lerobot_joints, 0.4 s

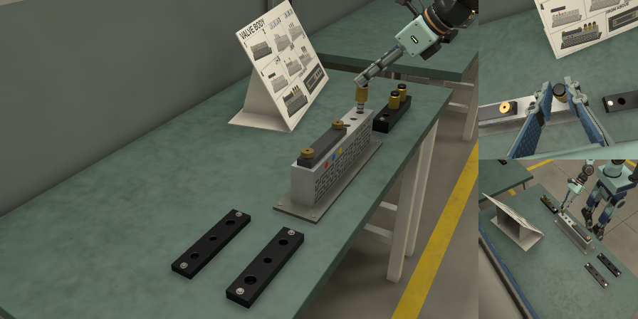R joints 27 28 48 139 34 -28 136, 519 139 1030, 66 19 -72, 27 -96 0, 23. Torso joints 442. Base. Camera -36 1015 1410, 66 -56 -51, -67 -74 -5
{"j1.pos": 27.4, "j2.pos": 27.7, "j3.pos": 47.8, "j4.pos": 138.6, "j5.pos": 33.9, "j6.pos": -27.8, "j7.pos": 135.9, "grip.pos": 16, "t1.pos": 441.8, "forward.pos": 0.0, "left.pos": 0.0, "turn_left.pos": 0.0}

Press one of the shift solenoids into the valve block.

{"j1.pos": 27.0, "j2.pos": 29.9, "j3.pos": 47.4, "j4.pos": 138.7, "j5.pos": 32.7, "j6.pos": -29.9, "j7.pos": 135.9, "grip.pos": 9, "t1.pos": 441.9, "forward.pos": 0.1, "left.pos": 0.1, "turn_left.pos": 0.0}
